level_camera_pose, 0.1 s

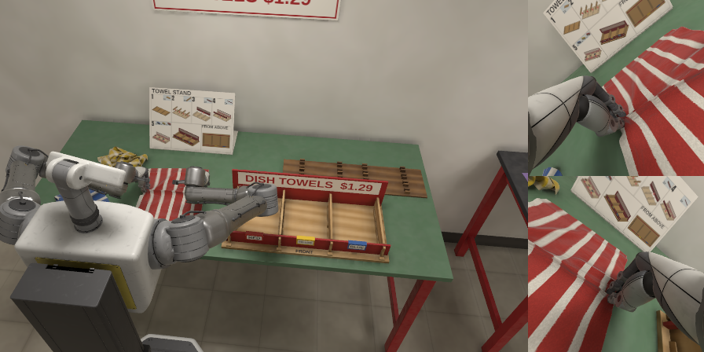R -262 1341 1274, 0 100 1, 7 -1 100, 0, tips 17 41 134, 26 52 135, 7 52 134, -11 47 60. L -514 1341 1295, 0 100 2, -8 2 -100, 0, tips 17 -40 134, 27 -53 135, 6 -51 135, -11 -47 60. Base. Camera 1363, 1 70 72, 100 -1 0
R434835569500600501507499600000t500500500i500500500m500500500r500500500 L372835574500600502492502400000t500500500i500500500m500500500r500500500 B500500500

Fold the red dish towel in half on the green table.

R434832568501600501507499600000t504532484i495484493m498487492 L371832574501600501492501400000t504466485i494516493m499516490
